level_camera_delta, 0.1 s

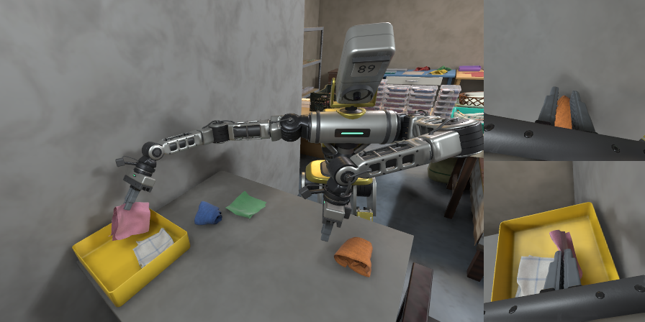R -437 473 651, -44 72 -53, -78 -2 62, 3. L 202 525 518, -15 99 -4, 31 8 95, 20. Base. Camera 637, -4 45 89, 100 8 0

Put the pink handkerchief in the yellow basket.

R506511495503500503501 L500500500 B500500500
